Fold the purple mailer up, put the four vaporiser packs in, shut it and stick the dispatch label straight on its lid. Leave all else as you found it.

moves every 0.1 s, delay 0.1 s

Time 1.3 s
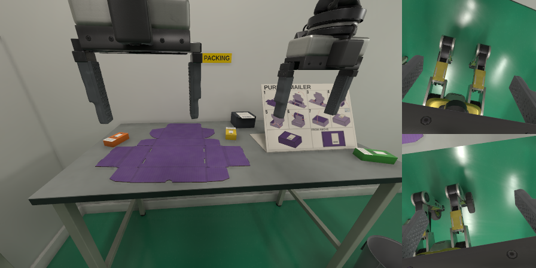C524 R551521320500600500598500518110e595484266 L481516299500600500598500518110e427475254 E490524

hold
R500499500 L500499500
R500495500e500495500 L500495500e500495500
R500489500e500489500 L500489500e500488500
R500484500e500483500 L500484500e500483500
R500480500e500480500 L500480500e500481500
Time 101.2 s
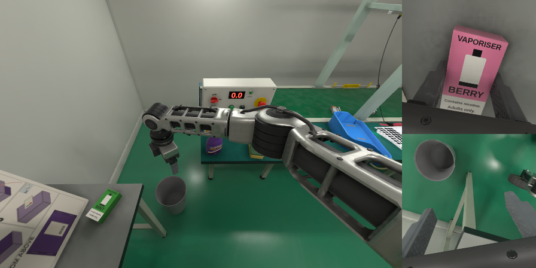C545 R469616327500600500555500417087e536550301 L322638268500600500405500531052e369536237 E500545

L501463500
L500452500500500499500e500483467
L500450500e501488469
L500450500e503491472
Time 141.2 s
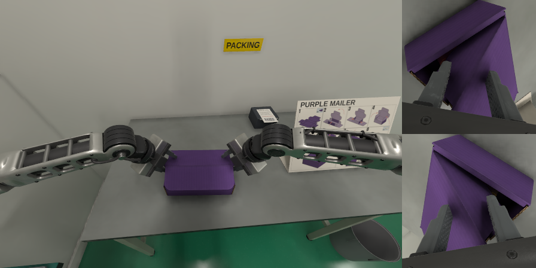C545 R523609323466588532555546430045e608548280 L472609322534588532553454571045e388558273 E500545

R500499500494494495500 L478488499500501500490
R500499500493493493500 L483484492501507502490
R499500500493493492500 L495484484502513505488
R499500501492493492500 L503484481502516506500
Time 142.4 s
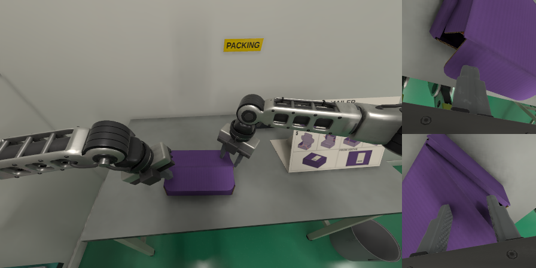C545 R523607324489599497581507442045e594543293 L477598303530593522590465526000e388552277 E500545

R501498501493494492500 L519510488502516506500
R502498501493493492500 L519514492502516506500
R502498500494494493500 L516517496502515505500
R501499500497496496500 L510518503501510503500
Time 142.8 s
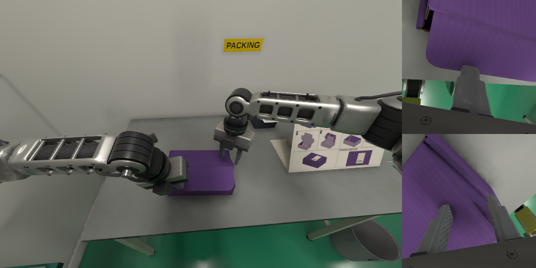C545 R524606324501599486586492450045e587541297 L485603298526595518596473502000e397555285 E500545

L503518509
L500515512
L499512513
L499510513
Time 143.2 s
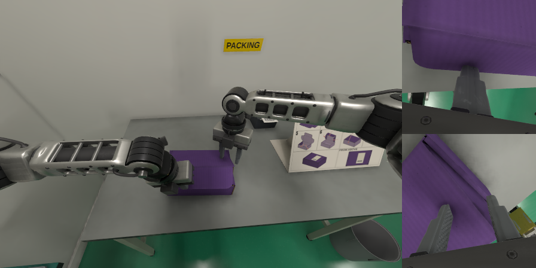C545 R524606324504599485587489452045e584541299 L486610302526595516597475496000e400557286 E500545

L499508513
L500505512
R500501500 L500503510
R500505498 L500505506
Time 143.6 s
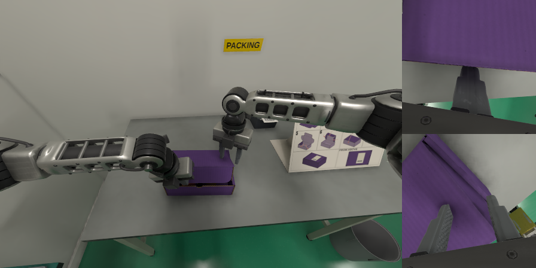C545 R524606324504599485587489452045e584541299 L486613307526595516597475496000e401558286 E500545

R500510495e500501500 L500508501
R500513494 L500509498
R500511495 L500508498
R500508497 L500505499
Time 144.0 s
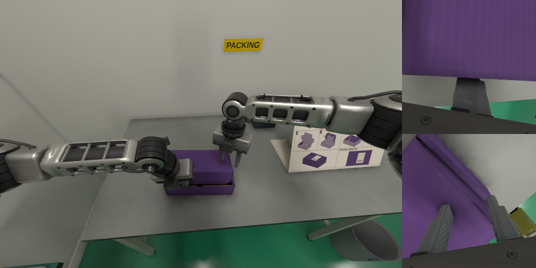C545 R524609322504599485587490452045e585541299 L486616307526595516597475496000e401559286 E500545

hold
hold
hold
L495492494
L487483488
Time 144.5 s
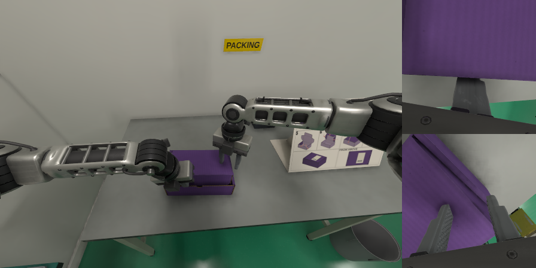C545 R524611322504599485587490452045e585542298 L486617306526595516597475496000e401560286 E500545

R500505499 L476477486
R500509498 L469476488501500500510
R500513497 L472483496503500500507
R500515497 L480492504504500500500
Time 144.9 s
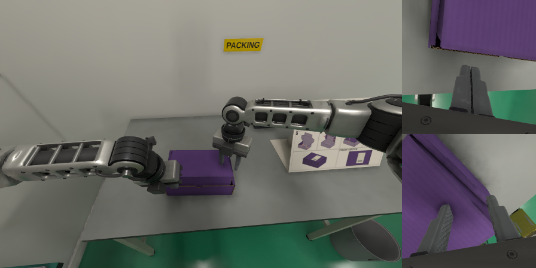C545 R524612321503599485587490452044e585543298 L477608301526595518597475496010e391554280 E500545

R500515498 L483497508505500500505
R500514499 L482497510507500500508
R500513500 L480496510508500500500
R500512501 L480496510507500501504
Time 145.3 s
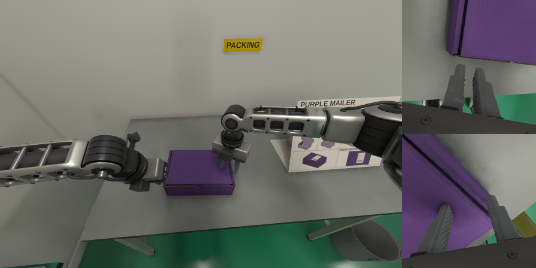C545 R524618320504599485587490452045e584546298 L468605304526593525597475494012e384550273 E500545

R500508501 L480496510507500501500
R501505500 L480496511508500500504
R501491500 L480496511508500500500
R500477501499499499500 L480496511507500500504
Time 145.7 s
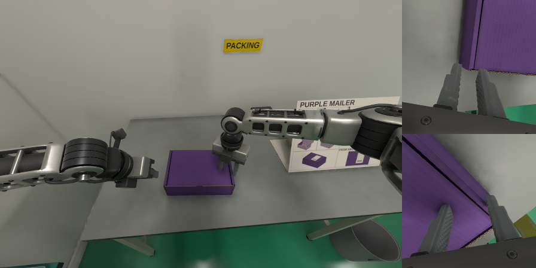C545 R524620321503599486587490452044e584547298 L459603308525590536597476491020e378546264 E500545

R498472503499493501500 L480495510507500500500
R496479504498486503497 L479495510508500500504
R495484506498483504500e497490503 L480495510508500500500
R495485507499482504500 L480495510508500500504
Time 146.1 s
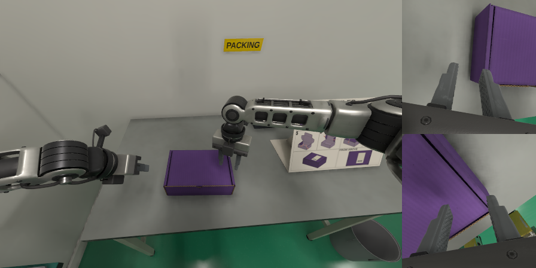C545 R523610321503599484592491462042e585543298 L450601313525585546597477489028e373542255 E500545

R496484506499482504500 L480495510507500500500
R496485505499483504497 L480495509507500500504
R495485506499483504500 L482496509507500500500
R495485506499482503500 L484496508506500500504
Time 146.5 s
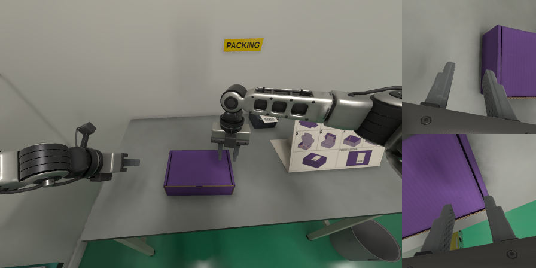C545 R521604324501599483599497488039e583540299 L442599317526579555597479486036e370538246 E500545

R496485506498482503500 L485496507505499500500
R496485506498483504500 L487497506505499500500
R495484506499483504500 L493498504
R496484506499483504497 L498500501
